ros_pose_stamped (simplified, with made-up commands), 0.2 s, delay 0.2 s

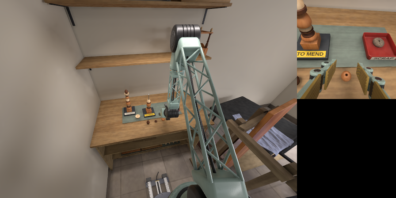R 756 -134 119, 64 -11 -76, -17 -98 0, 59. Base. Camera 63 191 934, 76 -17 -63, -22 -98 0
pose: {position: {x: 0.7564, y: -0.1338, z: 0.1194}, orientation: {x: 0.935, y: -0.082, z: 0.343, w: 0.028}}
gripper: {position: 0.0588}
base: {forward: 0.0000, left: 0.0000, turn_left: 0.000}

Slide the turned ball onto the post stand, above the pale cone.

pose: {position: {x: 0.7536, y: -0.1385, z: 0.0671}, orientation: {x: 0.936, y: -0.089, z: 0.338, w: 0.033}}
base: {forward: 0.0001, left: 0.0000, turn_left: 0.000}
